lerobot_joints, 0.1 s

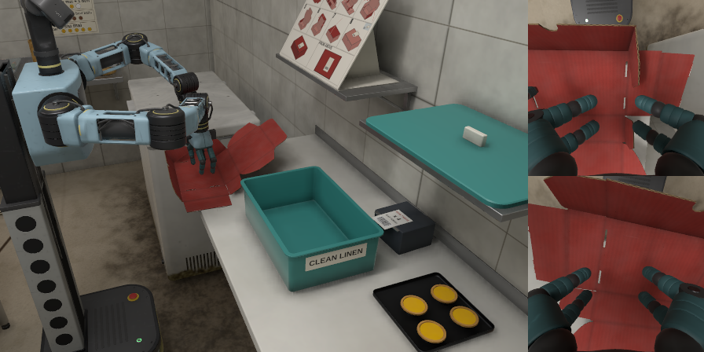R joints 91 33 -98 102 89 -81 -28, 449 -85 919, 0 1 -100, -14 99 1, 64, tips 19 -39 124, 19 41 127, -19 39 123, -19 -42 128. L joints 102 29 -109 102 -82 76 157, 449 78 936, 0 0 -100, 6 100 0, 42, tips 19 29 113, 19 -29 113, -19 -29 113, -19 29 113. Torso joints 696. Base. Camera 209 -1389 1602, 29 83 -48, 94 -34 -1
{"right_j1.pos": 90.6, "right_j2.pos": 32.5, "right_j3.pos": -98.3, "right_j4.pos": 102.2, "right_j5.pos": 89.1, "right_j6.pos": -81.5, "right_j7.pos": -28.2, "right_grip.pos": 57, "right_thumb_x.pos": 18.7, "right_thumb_y.pos": -38.7, "right_thumb_z.pos": 123.6, "right_index_x.pos": 18.6, "right_index_y.pos": 41.4, "right_index_z.pos": 126.6, "right_middle_x.pos": -18.6, "right_middle_y.pos": 38.7, "right_middle_z.pos": 123.4, "right_ring_x.pos": -18.6, "right_ring_y.pos": -42.3, "right_ring_z.pos": 127.8, "left_j1.pos": 102.3, "left_j2.pos": 29.2, "left_j3.pos": -108.6, "left_j4.pos": 102.1, "left_j5.pos": -82.2, "left_j6.pos": 75.6, "left_j7.pos": 156.7, "left_grip.pos": 38, "left_thumb_x.pos": 18.6, "left_thumb_y.pos": 29.1, "left_thumb_z.pos": 113.2, "left_index_x.pos": 18.6, "left_index_y.pos": -29.1, "left_index_z.pos": 113.2, "left_middle_x.pos": -18.6, "left_middle_y.pos": -28.9, "left_middle_z.pos": 113.0, "left_ring_x.pos": -18.6, "left_ring_y.pos": 29.1, "left_ring_z.pos": 113.2, "t1.pos": 696.0, "forward.pos": 0.0, "left.pos": 0.0, "turn_left.pos": 0.0}

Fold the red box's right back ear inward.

{"right_j1.pos": 90.2, "right_j2.pos": 35.6, "right_j3.pos": -97.8, "right_j4.pos": 99.2, "right_j5.pos": 90.6, "right_j6.pos": -82.1, "right_j7.pos": -52.8, "right_grip.pos": 40, "right_thumb_x.pos": 18.3, "right_thumb_y.pos": -30.9, "right_thumb_z.pos": 118.0, "right_index_x.pos": 18.6, "right_index_y.pos": 29.9, "right_index_z.pos": 119.5, "right_middle_x.pos": -18.6, "right_middle_y.pos": 31.1, "right_middle_z.pos": 118.9, "right_ring_x.pos": -18.6, "right_ring_y.pos": -29.8, "right_ring_z.pos": 119.6, "left_j1.pos": 100.0, "left_j2.pos": 23.8, "left_j3.pos": -110.2, "left_j4.pos": 97.9, "left_j5.pos": -83.2, "left_j6.pos": 72.9, "left_j7.pos": 158.0, "left_grip.pos": 37, "left_thumb_x.pos": 18.6, "left_thumb_y.pos": 29.1, "left_thumb_z.pos": 113.3, "left_index_x.pos": 18.6, "left_index_y.pos": -28.5, "left_index_z.pos": 112.9, "left_middle_x.pos": -18.6, "left_middle_y.pos": -28.2, "left_middle_z.pos": 113.0, "left_ring_x.pos": -18.6, "left_ring_y.pos": 28.9, "left_ring_z.pos": 112.8, "t1.pos": 696.6, "forward.pos": 0.0, "left.pos": 0.0, "turn_left.pos": 0.0}
